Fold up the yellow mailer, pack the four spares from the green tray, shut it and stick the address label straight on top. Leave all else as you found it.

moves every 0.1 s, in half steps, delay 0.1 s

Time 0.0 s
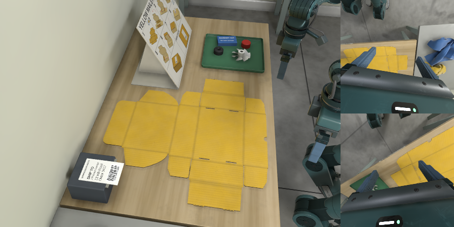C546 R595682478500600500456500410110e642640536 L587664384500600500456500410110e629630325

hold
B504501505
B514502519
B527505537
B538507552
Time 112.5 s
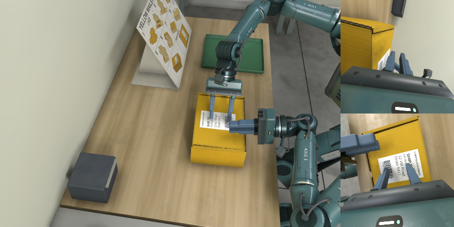C546 R540706443493586450401500513046e587649531 L545697428402514514486401502014e584697347

R503492500
R518488498
R531492495
R524504497
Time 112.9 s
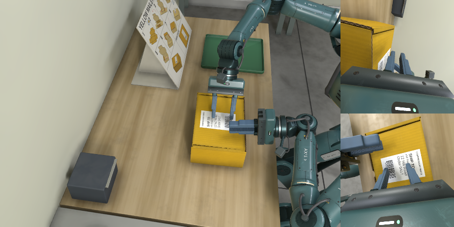C546 R544705442494587450401500513046e588647532 L545697428402514514486401502014e584697347

R507512498
R500514500
R500514500
R501512501
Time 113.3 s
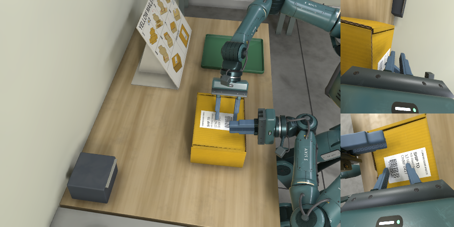C546 R545707442493586450401500513046e588648533 L545697428402514514486401502014e584697347

hold
hold
hold
R500470506501500499523 L472478483498506490540
R502430515 L446456465496512483540
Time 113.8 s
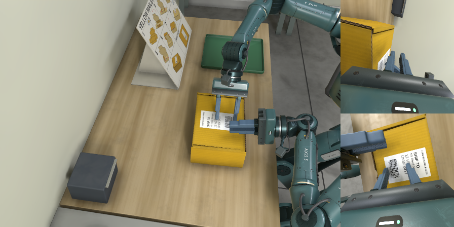C546 R545706442493586450401499513047e589647533 L544697428402515515485401503015e584694344

R508420542 L441446455496516480540
R513442573 L442446457496516480540
R511456590e544486565 L439444457495516479533
R513462594e548488564 L441446458496516478500
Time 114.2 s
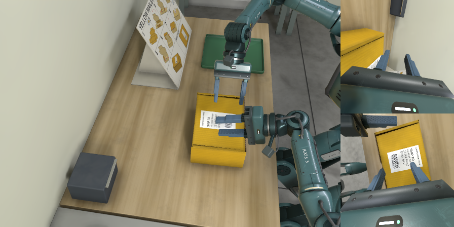C546 R546692454493586450401499514069e596641544 L530686419408530524472404509051e590676330

R513466594e549492559 L442446457497516479500
R513468594 L447450461498514482500
R513468594 L466470475499510489500
R512468589 L488490492
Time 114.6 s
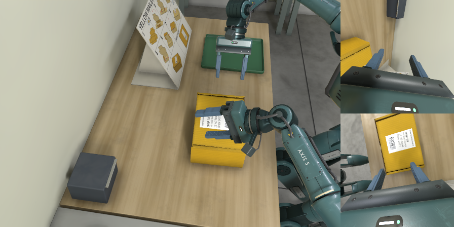C546 R549684475493586450401499514069e608641557 L518674410416543533460410516070e595667325

R509480553
R502494518
hold
hold
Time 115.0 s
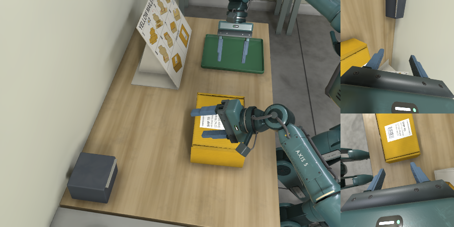C546 R550680484493587450401499513069e612641561 L517674410417544534459410516070e595667325

hold
hold
hold
hold
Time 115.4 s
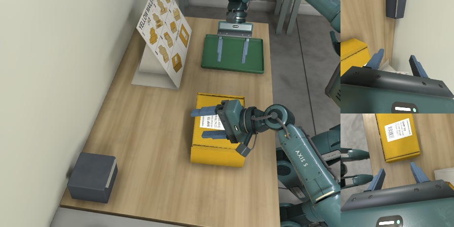C546 R550680484493587451401500513069e611641560 L517674410417544534459410516070e595667325

hold
hold
hold
hold
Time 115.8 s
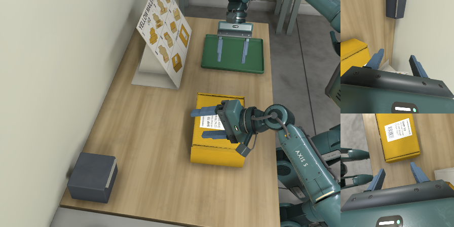C546 R550681484493587451401500513069e611641560 L517674410417544534459410516070e595667325

done
